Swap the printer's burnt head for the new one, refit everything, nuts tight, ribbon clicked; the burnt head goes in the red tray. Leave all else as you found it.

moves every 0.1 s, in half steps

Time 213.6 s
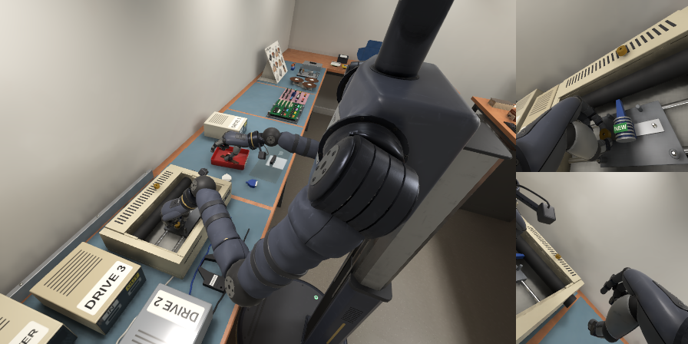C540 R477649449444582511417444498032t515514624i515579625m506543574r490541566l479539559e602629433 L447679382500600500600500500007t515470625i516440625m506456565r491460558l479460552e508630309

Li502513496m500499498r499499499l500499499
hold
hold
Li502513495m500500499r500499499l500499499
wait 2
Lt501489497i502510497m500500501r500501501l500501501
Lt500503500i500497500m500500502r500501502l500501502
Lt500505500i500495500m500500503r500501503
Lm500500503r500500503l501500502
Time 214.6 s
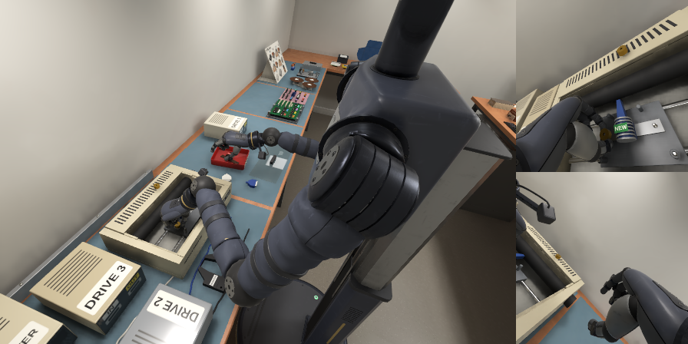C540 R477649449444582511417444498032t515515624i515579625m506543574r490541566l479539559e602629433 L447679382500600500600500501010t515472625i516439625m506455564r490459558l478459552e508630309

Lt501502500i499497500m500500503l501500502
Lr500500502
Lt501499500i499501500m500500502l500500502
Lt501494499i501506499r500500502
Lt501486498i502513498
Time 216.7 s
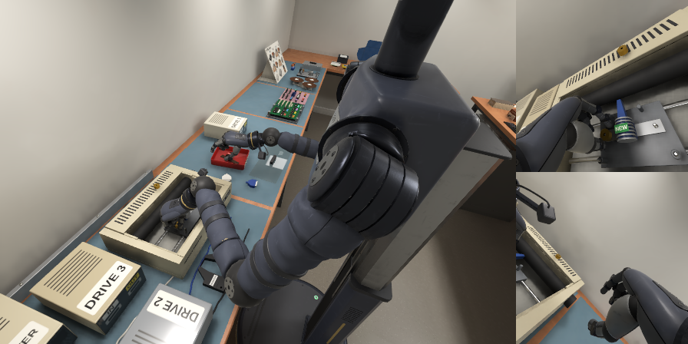C540 R477649448444582511417444498032t515515624i515579625m506543574r490541566l479539559e602629433 L447679382500600500600500501006t502468625i527441626m506455570r490460563l479460557e508630309

Lt514506500i487495500
Lt510500499i492500499
Lt505491498i498509498
Lt502483496i502517496
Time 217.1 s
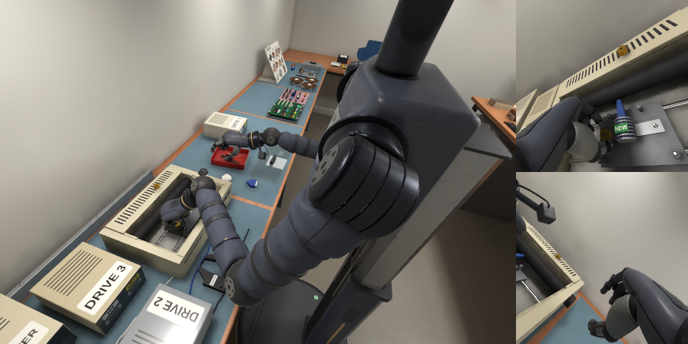C540 R477649449444582511417444498032t515515624i515579625m506543574r490541566l479539559e602629433 L447679382500600500600500501010t515472625i516438625m506455570r490460563l479460557e508630309

Lt501481496i502517496
Lt497483496i502516495
Lt497483495i503516494
Lt498482495i504517494
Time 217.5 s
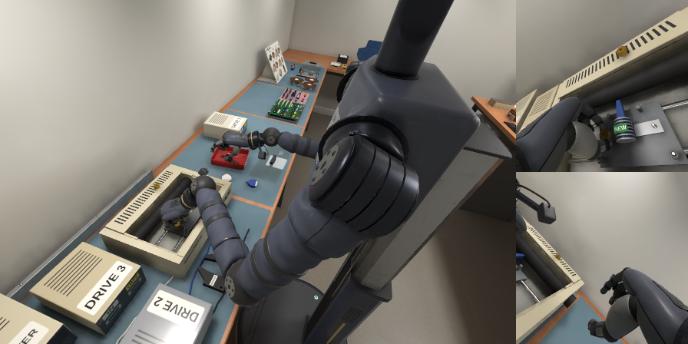C540 R477649449444582511417444498032t515515624i515579625m506543574r490541566l479539559e602629433 L447678383500600500600500500007t514470625i516441626m506455570r490460563l479460557e508630309

hold
Lt499481495i503517494
Lt500480496
Lt501479496i501517494
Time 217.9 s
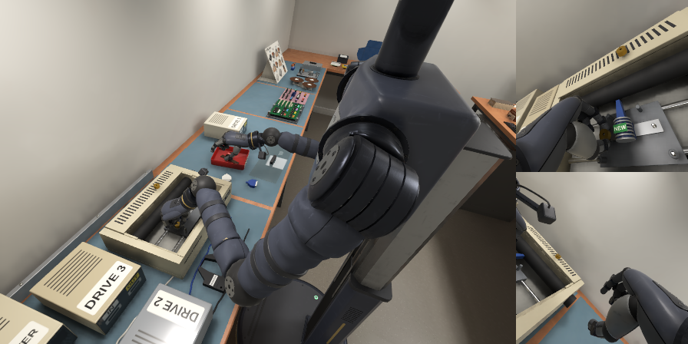C540 R477649449444582511417444498032t515515624i515579625m506543574r490541566l479539559e602629433 L447679383500600500600500500005t510469625i521443625m506455570r490460563l479460557e508630309

hold
Li497515494
Lt496499500i503497501
Lt494501500i504495501
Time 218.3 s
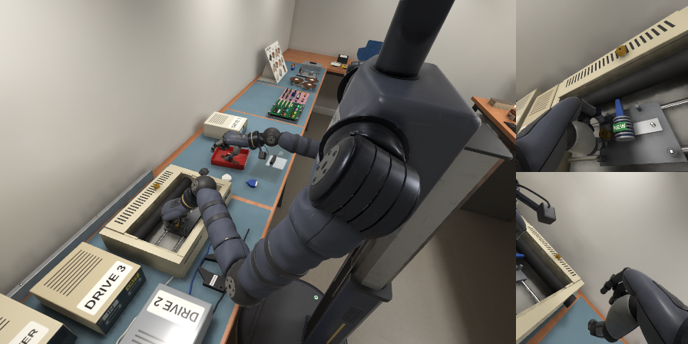C540 R477649449444582511417444498032t515514624i515579625m506543574r490541566l479539559e602629433 L448679383500600500600500500000t505466625i526448625m506455570r490460563l479460557e508630309

Lt496502500i504494501
Lt502504499i498493500
Lt510507500i491492500
Lt514507500i487494500
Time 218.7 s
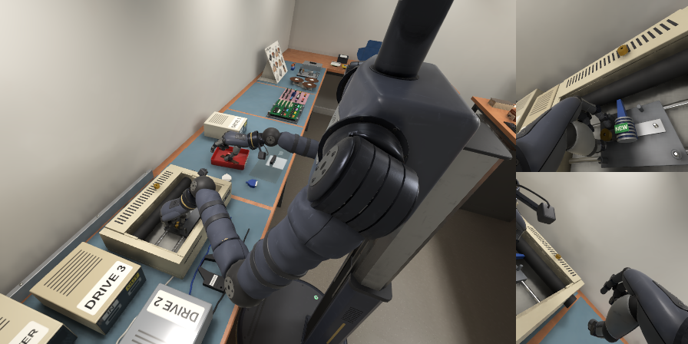C540 R477649448444582511417444498032t515515624i515579625m506543574r490541566l479539559e602629433 L447679382500600500600500501006t502468625i527441625m506455570r490460563l479460557e508630309

Lt512503500i490497500
Lt507495499i495505499
Lt503486497i500514497
Lt501481495i502518495
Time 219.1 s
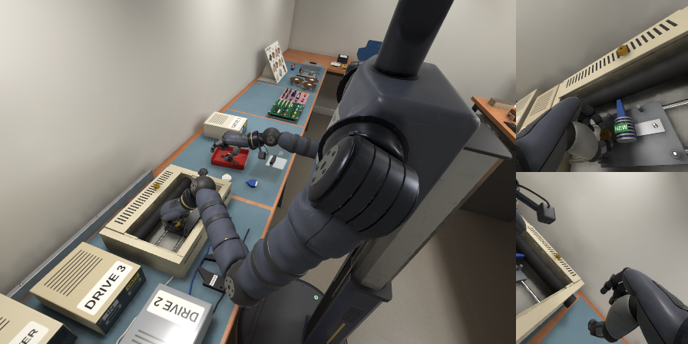C540 R477649449444582511417444498032t515514624i515579625m506543574r490541566l479539559e602629433 L447679382500600500600500501010t516472625i516439625m506455570r490460563l479460557e508630309

Lt497483496i502517495
Lt497483495i503516494
Lt497483495i503517494
Lt499482495i504517494
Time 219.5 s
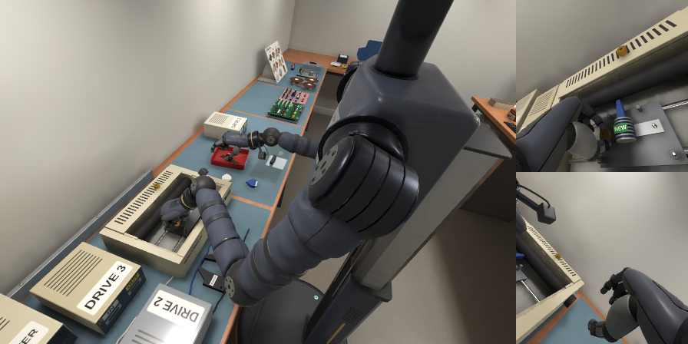C540 R477649449444582511417444498032t515515624i515579625m506543574r490541566l479539559e602629433 L447679383500600500600500500007t512470625i516441625m506455570r490460563l479460557e508630309

Lt500481495
Lt501480496i504517494
Lt502480496
Lt503480496i500517494
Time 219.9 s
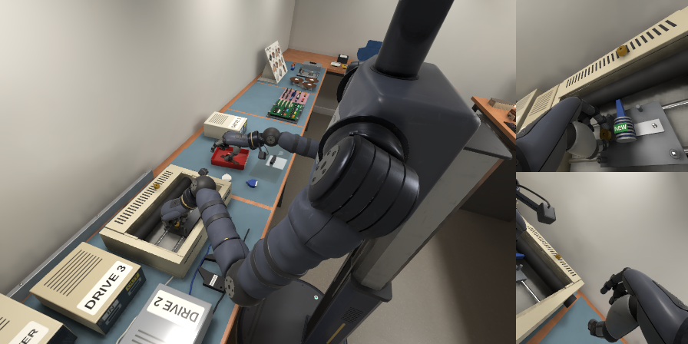C540 R477649449444582511417444498032t515515624i515579625m506543574r490541566l479539559e602629433 L447679382500600500600500501003t506468625i523444625m506455570r490460563l479460557e508630309

Lt506480496
Lt498498500i503500500
Lt496500500i505498500
Lt496501500i505497500
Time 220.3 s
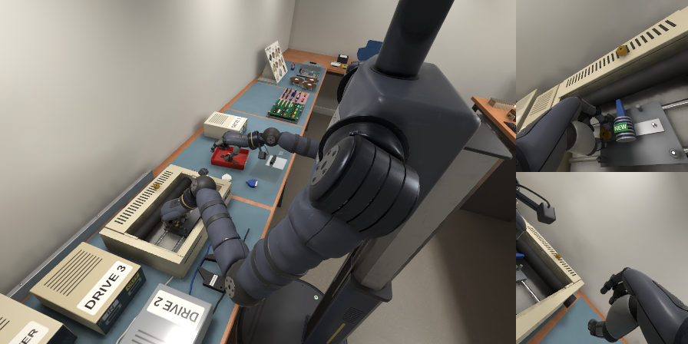C540 R477649449444582511417444498032t515515624i515579625m506543574r490541566l479539559e602629433 L447679382500600500600500501002t502467625i527445625m506455570r490460563l479460557e508630309

Lt500503500i501495500
Lt507507500i494493500
Lt513507500i488493500
Lt513506500i487495500
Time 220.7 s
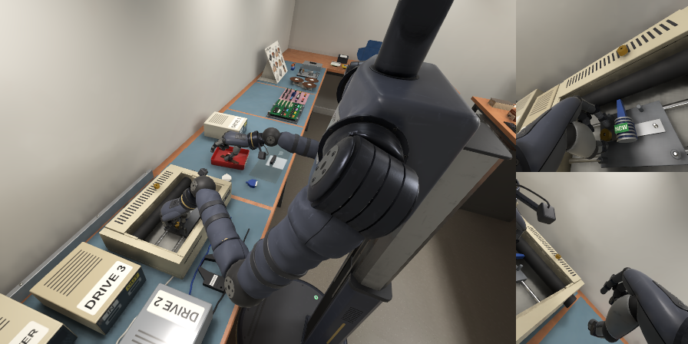C540 R477649449444582511417444498032t515515624i515579625m506543574r490541566l479539559e602629433 L447679382500600500600500501008t505470625i525439625m506455570r490460563l479460557e508630309

Lt509498499i493502499
Lt504489498i498511498
Lt502482496i502518496
Lt498483496i503517496
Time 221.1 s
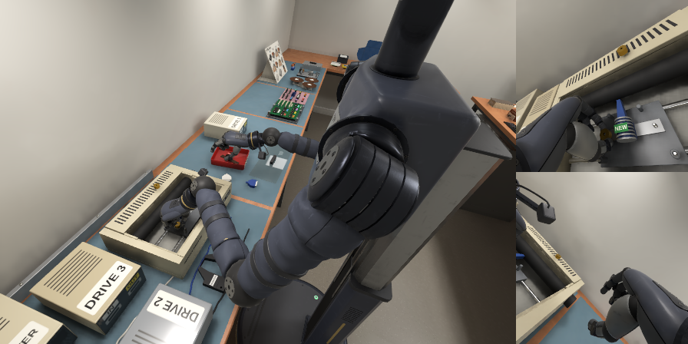C540 R477649449444582511417444498032t515514624i515579625m506543574r490541566l479539559e602629433 L447679382500600500600500500008t515470625i516441625m506455570r490460563l479460557e508630309

Lt498483496i503516495
Lt498483495i503516494
Lt499482495
Lt500481495i503516493
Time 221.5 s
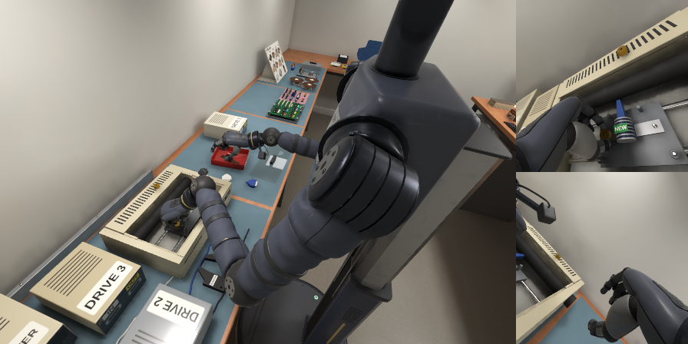C540 R477649449444582511417444498032t515515624i515579625m506543574r490541566l479539559e602629433 L447678382500600500600500500007t512470625i517442626m506455570r490460563l479460557e508630309

Lt500480496i503516494
Li502516494
Lt503479496i500516494
Li499516494
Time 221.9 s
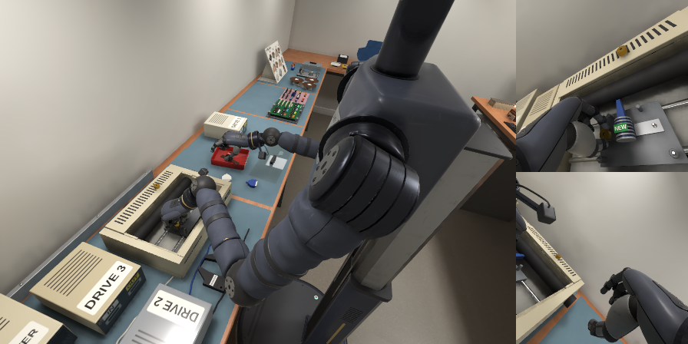C540 R477649449444582511417444498032t515515624i515579625m506543574r490541566l479539559e602629433 L447678382500600500600500500004t507468625i522443625m506455570r490460563l479460557e508630309

Lt497496500i504502500
Lt496499500i505499500
Lt496501500i505497500
Lt499502499i502496500
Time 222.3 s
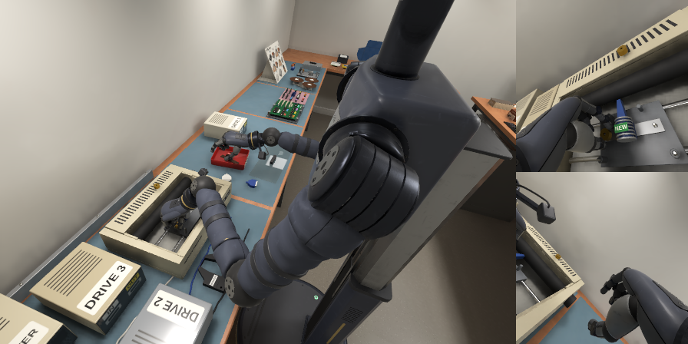C540 R477649449444582511417444498032t515515624i515579625m506543574r490541566l479539559e602629433 L447679382500600500600500501002t501467625i528444625m506455570r490460563l479460557e508630309

Lt504505499i496494500
Lt511507500i490493500
Lt514507500i487494500
Lt511502500i490499500
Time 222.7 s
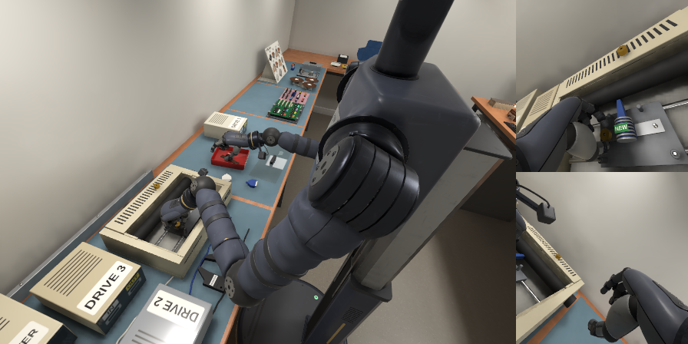C540 R477649449444582511417444498032t515514624i515579625m506543574r490541566l479539559e602629433 L447679382500600500600500501012t510473625i520436625m506455570r490460563l479460557e508630309

Lt506493499i496507499
Lt503484497i501515497
Lt502481495i503518495
Lt498483496
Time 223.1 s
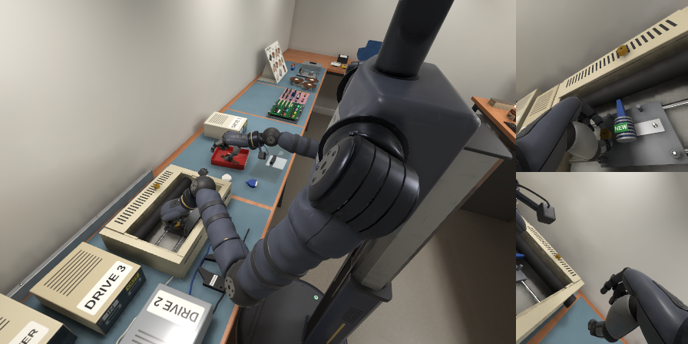C540 R477649449444582511417444498032t515515624i515579625m506543574r490541566l479539559e602629433 L447679382500600500600500500008t515470625i516440625m506455570r490460563l479460557e508630309

Lt498483495i503516494
Lt498482495i503516494
hold
Lt500481495i503517494
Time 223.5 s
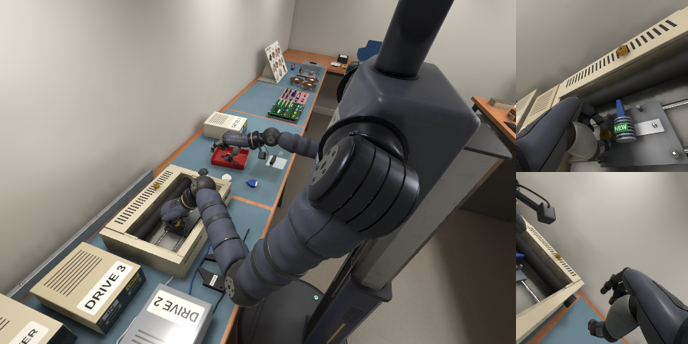C540 R477649449444582511417444498032t515515624i515579625m506543574r490541566l479539559e602629433 L447679382500600500600500500007t512470625i518441625m506455570r490460563l479460557e508630309

Lt500480496
Lt501479496i501517494
Li498516494
Lt506480496i497516494
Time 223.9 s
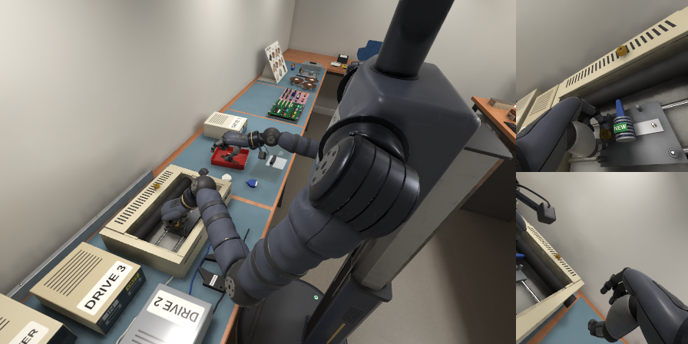C540 R477649449444582511417444498032t515514624i515579625m506543574r490541566l479539559e602629433 L447679383500600500600500500001t505467625i524445625m506455570r490460563l479460557e508630309

Lt498498500i504499500
Lt496500500i506497500
Lt497502500i505495500
Lt501504500i499494501
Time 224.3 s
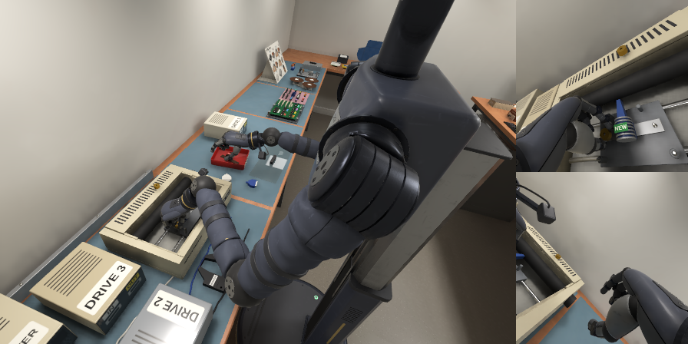C540 R477649449444582511417444498032t515514624i515579625m506543574r490541566l479539559e602629433 L447679382500600500600500501002t501467625i528445625m506455570r490460563l479460557e508630309

Lt508506500i492493500
Lt513507500i487493500
Lt513503500i489497500
Lt508497499i494503499
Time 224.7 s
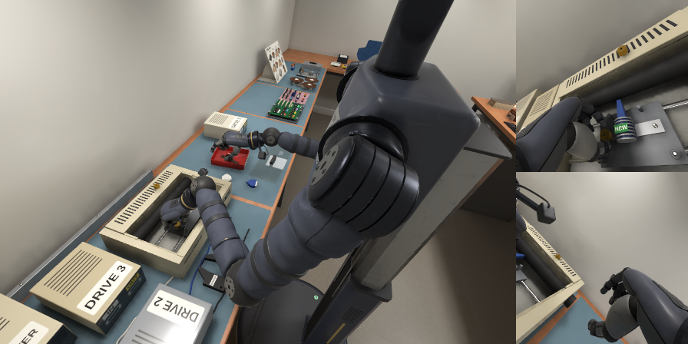C540 R477649449444582511417444498032t515514624i515579625m506543574r490541566l479539559e602629433 L447679382500600500600500501012t510473625i519436625m506455570r490460563l479460557e508630309

Lt504488497i499513497
Lt502482495i502518495
Lt498482495i503517495
hold
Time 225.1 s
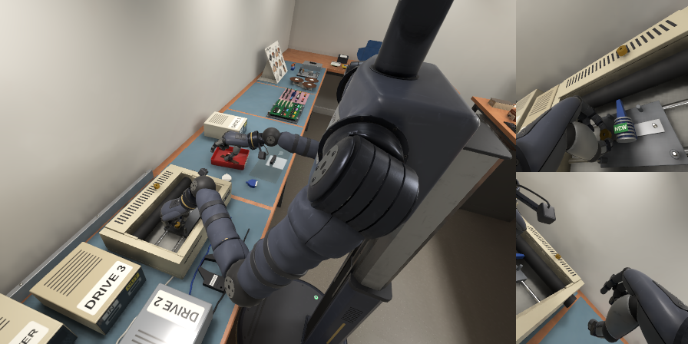C540 R477649449444582511417444498032t515515624i515579625m506543574r490541566l479539559e602629433 L447679382500600500600500500008t515470625i516441625m506455570r490460563l479460557e508630309

Li503516494
Lt499482496i503516494
Lt499481496i503517494
Lt499480496i503517494
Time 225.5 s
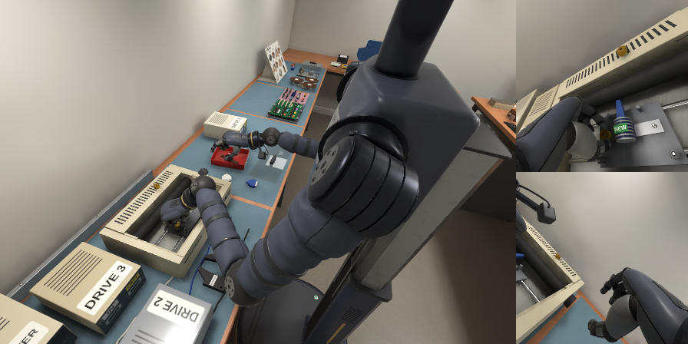C540 R477649449444582511417444498032t515515624i515579625m506543574r490541566l479539559e602629433 L447679383500600500600500500007t512470625i518441625m506455570r490460563l479460557e508630309

Lt500479496
Lt502479496i500516494
Li498516494
Lt496497499i503501500
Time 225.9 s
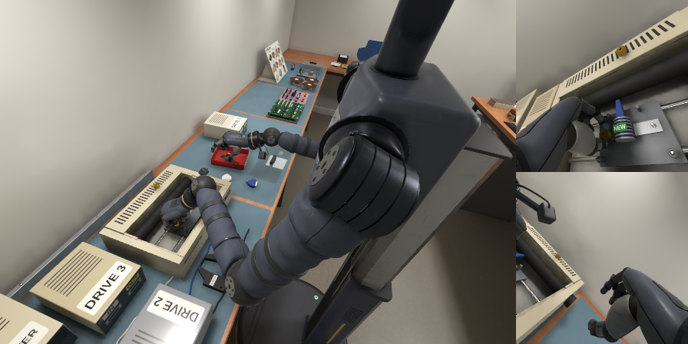C540 R477649449444582511417444498032t515515624i515579625m506543574r490541566l479539559e602629433 L448678383500600500600500500001t506467626i524446625m506455570r490460563l479460557e508630309

Lt495499499i505498500
Lt495500499i505497500
Lt499502500i502495500
Lt505506500i495493500
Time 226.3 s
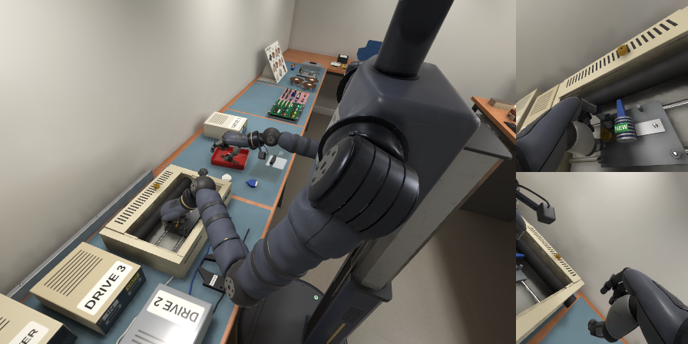C540 R477649449444582511417444498032t515515624i515579625m506543574r490541566l479539559e602629433 L447679382500600500600500501003t501467625i529443625m506455570r490460563l479460557e508630309

Lt512507500i489493500
Lt514506500i487495500
Lt510500500i491500500
Lt505491498i497509498
